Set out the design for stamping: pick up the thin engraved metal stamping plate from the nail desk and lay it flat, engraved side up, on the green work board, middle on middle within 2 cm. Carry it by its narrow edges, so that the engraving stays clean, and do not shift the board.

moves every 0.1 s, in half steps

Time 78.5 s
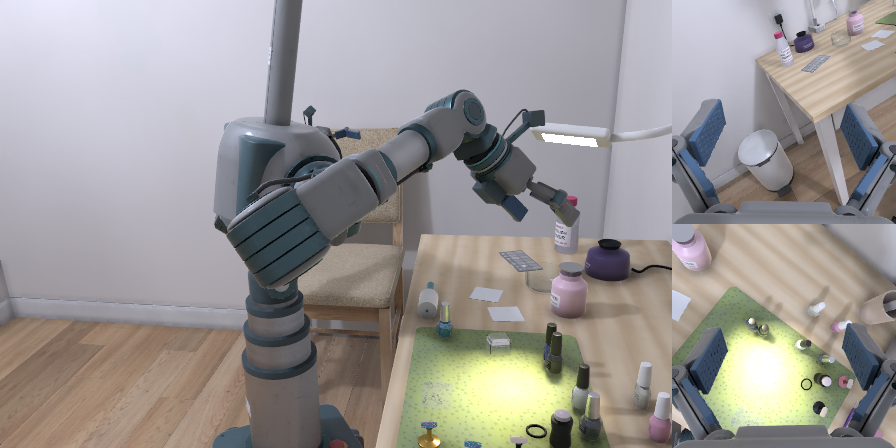C520 R574578468567573513541478411096e481560410 L507593677582507443445536425096e423636656

R498498499 L498498499
B500500497
B498500488
L499496497 B496500476
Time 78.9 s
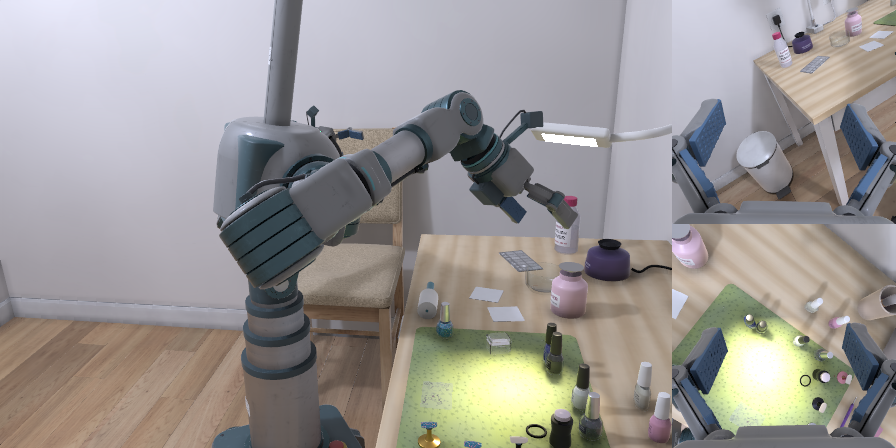C520 R573579467567573512540478411096e478560410 L509593676581507442444535425096e425636657

B495500464
B494501452
R499498497 B492501443
B491501435
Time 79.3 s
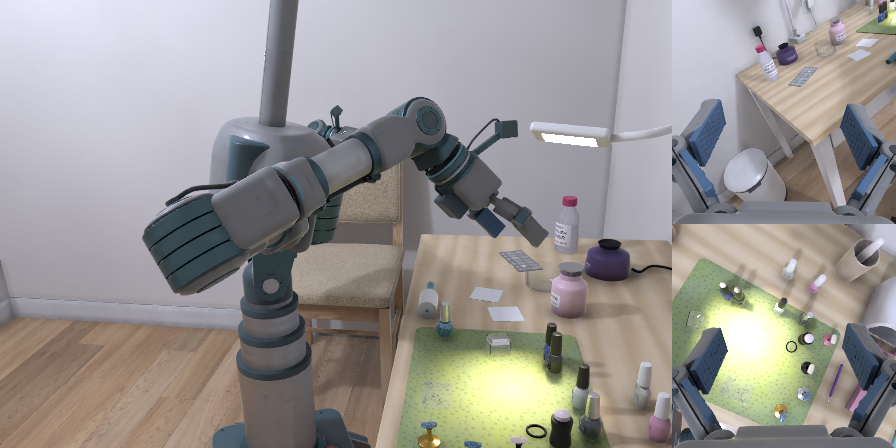C520 R557579449568573501525478406096e458560408 L526593666571507430432535435096e438636660

B490501429
B489501424
B489501421
B489501421
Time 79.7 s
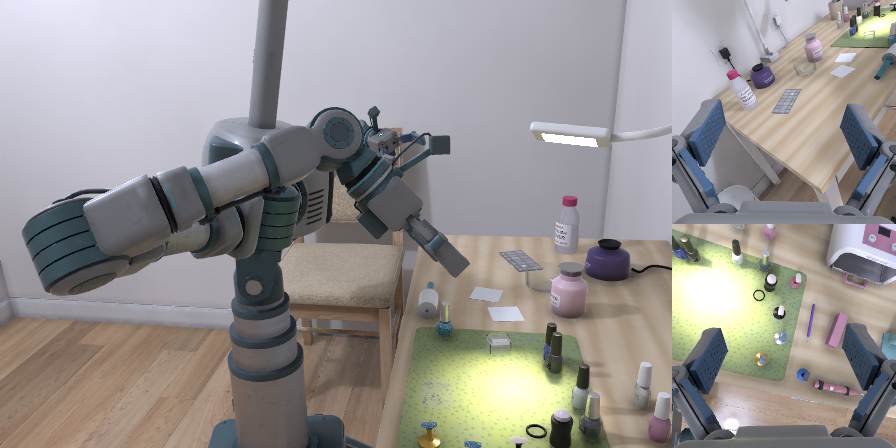C520 R528578429567573486503478402096e424560411 L548593647553507416420536452096e460636661

B489501424
B490501428
B491501434
B492500442
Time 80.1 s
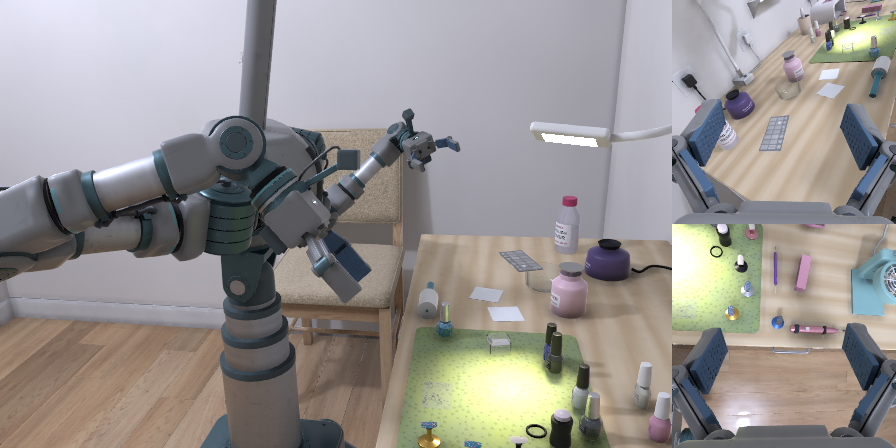C520 R500579416562573473483478404096e392560421 L563593626535507406412536470096e481636658

B493500451
B495500462
B496500474
B498500487
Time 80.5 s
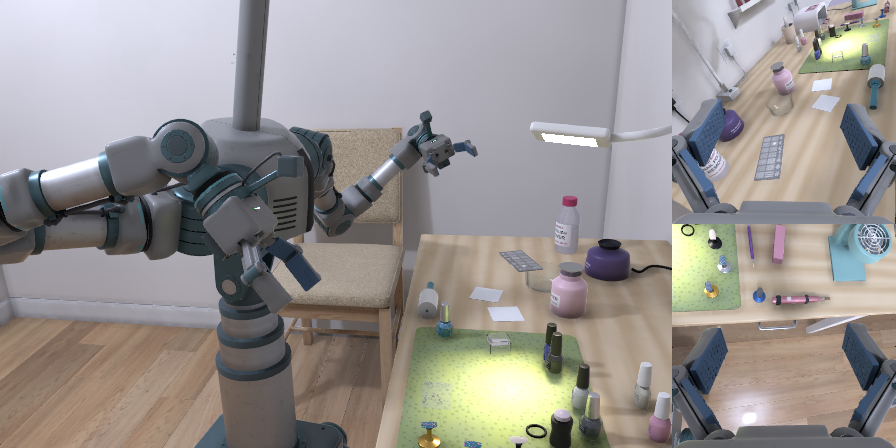C520 R485579412559573466473478406096e376560429 L569593614525507403409536479096e492636654

hold
hold
hold
hold
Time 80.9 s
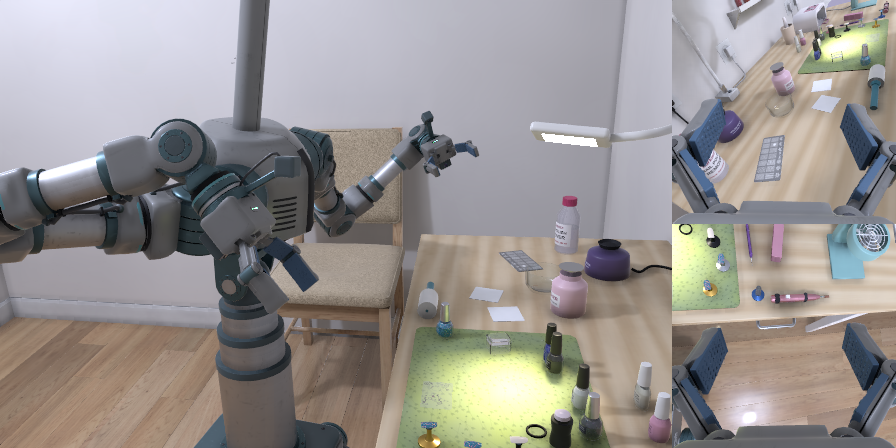C520 R484578412559573466473478406096e375560429 L569593614525507403409536479096e493636653

L501498498
L515506491507500503500
L530516480514498508500
L543522470521496511500
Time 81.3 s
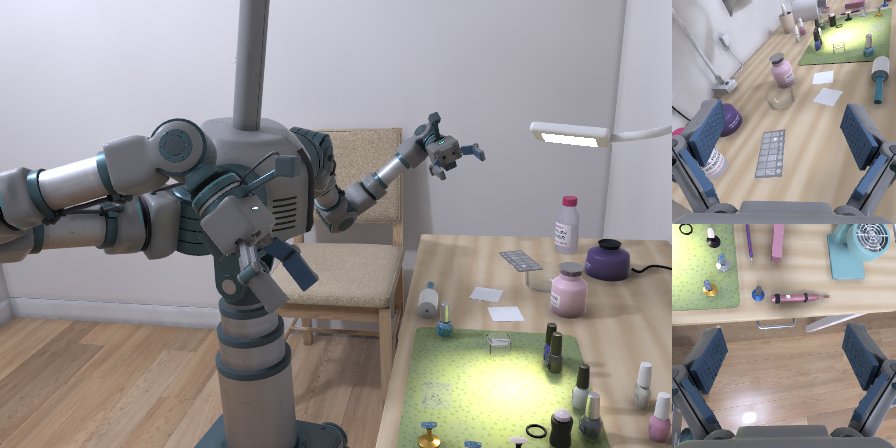C520 R484578412559573466473478406096e375560429 L574596611525515404408533481096e495633655

L550526467529496514500
L552528467532494517500
L550528469534494518500
L547528470534494518500
